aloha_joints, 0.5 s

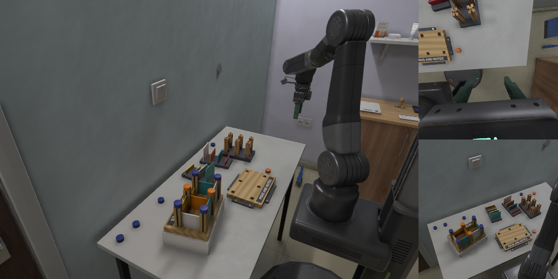R joints 52 24 88 0 68 -53, 281 -391 267, 0 0 -100, 1 -100 0, 71. Torso joints 463. Base. Camera 121 838 747, 41 -78 -47, -89 -46 1
[0.910, 0.422, 1.544, -0.001, 1.178, -0.918, 0.65, 0.463, 0.000, 0.000, 0.000]

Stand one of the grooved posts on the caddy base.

[0.675, 0.506, 1.538, 0.004, 1.099, -0.716, 0.37, 0.463, 0.000, 0.000, 0.000]
